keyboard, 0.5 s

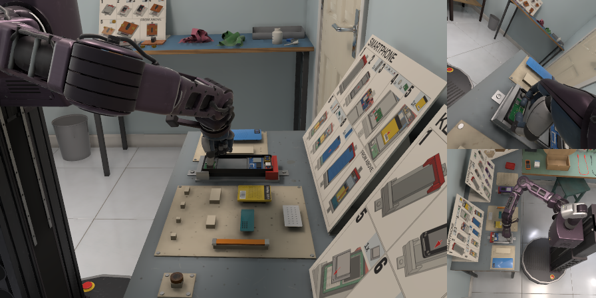R -41 410 820, -5 100 -5, 10 5 99, 7, tips 14 25 91, 15 51 92, 5 38 54, -9 35 48, -18 35 43. Base. Camera 1234, -1 41 91, 100 4 0

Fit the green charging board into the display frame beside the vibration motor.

> z4 thumb -1 -8 2 index -1 8 2
